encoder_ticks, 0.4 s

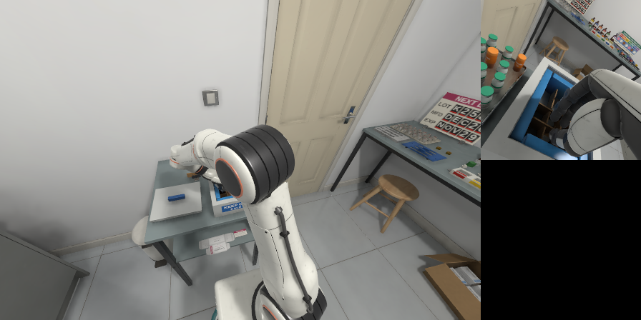R joints -26 19 107 -65 95 106, 534 70 85, 1 -7 -100, -6 -100 7, 12, tips 21 50 177, 33 83 178, 9 83 178, -14 58 87, -31 57 78. Torso joints 494. Base. Camera 23 135 709, 73 -20 -65, -26 -97 0
1754,2266,3263,1314,3125,3256,12,21,50,177,33,83,178,9,83,178,-14,58,87,-31,57,78,494,0,0,2048

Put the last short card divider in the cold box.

1754,2261,3261,1312,3132,3249,12,21,50,177,33,82,178,9,83,178,-14,57,92,-30,55,84,494,0,0,2048
